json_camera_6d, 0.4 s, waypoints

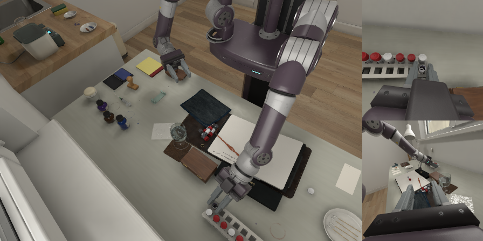R 6 -181 844, 43 80 -42, -90 41 -15, 46. L 110 272 668, -51 81 30, -62 -58 53, 25. Camera 768, -14 -57 -81
{"right": {"position": [0.006, -0.181, 0.844], "rotation": [-0.054, -0.445, -0.894, -0.902, 0.406, -0.147], "gripper": 0.046}, "left": {"position": [0.110, 0.272, 0.668], "rotation": [-0.602, -0.084, -0.794, -0.617, -0.582, 0.530], "gripper": 0.025}}

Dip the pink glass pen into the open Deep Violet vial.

{"right": {"position": [0.006, -0.181, 0.844], "rotation": [-0.054, -0.445, -0.894, -0.902, 0.406, -0.147], "gripper": 0.046}, "left": {"position": [0.126, 0.232, 0.650], "rotation": [-0.649, -0.087, -0.756, -0.579, -0.588, 0.565], "gripper": 0.025}}
